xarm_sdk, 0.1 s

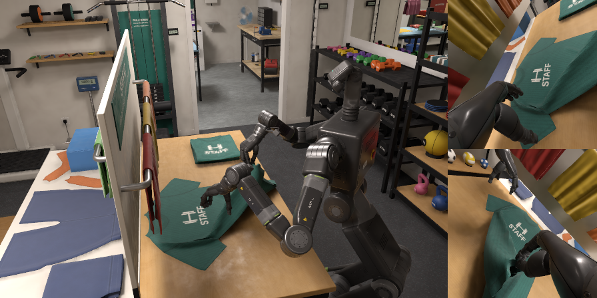R 394 115 1023, 0 0 -100, 46 89 0, 0, tips 15 38 125, 21 51 126, 8 50 126, -12 47 122, -27 49 110. L 339 441 990, 1 3 -100, -100 4 0, 87, tips 15 4 125, 21 -97 126, 4 -98 125, -12 -99 122, -28 -99 105. Base. Camera -391 1380 1837, 53 -72 -44, -81 -58 -3
right.set_servo_cartesian([394.2, 115.4, 1022.8, 180.0, 0.0, 152.4])
right.set_gripper_position(0)
right.move_thumb(15.3, 38.1, 125.0)
right.move_index(21.3, 50.9, 125.8)
right.move_middle(8.2, 50.5, 125.7)
right.move_ring(-12.4, 47.3, 122.0)
right.move_little(-27.1, 49.0, 109.6)
left.set_servo_cartesian([338.7, 441.2, 989.9, -179.7, 1.6, -92.1])
left.set_gripper_position(770)
left.move_thumb(15.2, 4.3, 124.5)
left.move_index(21.0, -97.3, 125.6)
left.move_middle(4.0, -98.2, 125.3)
left.move_ring(-12.5, -98.6, 121.6)
left.move_little(-28.2, -99.1, 104.9)
base.move(0.0, 0.0, 0.0)

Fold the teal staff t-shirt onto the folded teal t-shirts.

right.set_servo_cartesian([394.0, 115.5, 1023.0, 180.0, -0.1, 152.4])
right.move_thumb(21.8, 83.0, 97.6)
right.move_index(18.5, 25.2, 112.6)
right.move_middle(4.6, 37.4, 118.5)
right.move_ring(-12.4, 47.7, 122.0)
right.move_little(-27.5, 49.4, 109.5)
left.set_servo_cartesian([358.5, 453.2, 978.8, -179.2, 3.6, -94.0])
left.set_gripper_position(602)
left.move_thumb(15.2, -6.8, 124.5)
left.move_index(21.0, -86.4, 125.7)
left.move_middle(4.0, -86.2, 125.3)
left.move_ring(-12.5, -86.6, 121.6)
left.move_little(-28.1, -95.9, 106.5)
base.move(0.1, 0.1, 0.0)
